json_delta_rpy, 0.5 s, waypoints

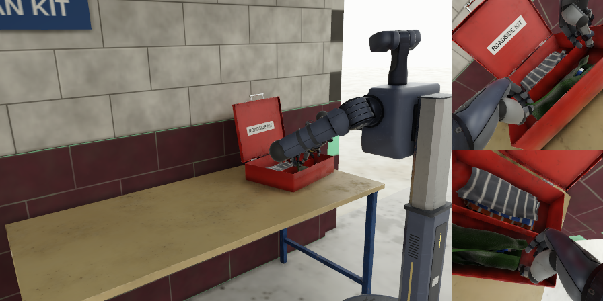R 606 -158 120, -37 8 -92, 92 -7 -38, 17, tips 15 24 124, 15 69 125, 7 44 74, -10 40 66, -21 39 60. L 528 50 127, 25 -1 -97, -97 5 -25, 0, tips 16 -44 122, 20 -58 125, 4 -56 124, -13 -53 122, -28 -54 109. Base. Camera -775 1375 697, 80 -54 -25, -56 -82 -4

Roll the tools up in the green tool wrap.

{"right": {"position": {"x": -3.2, "y": -7.1, "z": -12.4}, "rotation": {"roll": -3.9, "pitch": 4.3, "yaw": -15.3}, "thumb": {"thumb_x": 0.0, "thumb_y": 0.7, "thumb_z": 0.1}, "index": {"index_x": -0.2, "index_y": 0.0, "index_z": 0.0}, "middle": {"middle_x": -0.1, "middle_y": 0.2, "middle_z": -0.6}, "ring": {"ring_x": 0.0, "ring_y": 0.0, "ring_z": 0.2}, "little": {"little_x": 0.1, "little_y": 0.1, "little_z": -0.8}}, "left": {"thumb": {"thumb_x": 0.4, "thumb_y": -9.5, "thumb_z": -3.9}, "index": {"index_x": -0.4, "index_y": 9.2, "index_z": -3.2}, "middle": {"middle_x": 0.3, "middle_y": 1.8, "middle_z": -1.1}, "ring": {"ring_x": 0.0, "ring_y": -0.6, "ring_z": 0.0}, "little": {"little_x": 0.0, "little_y": -0.4, "little_z": 0.0}}}
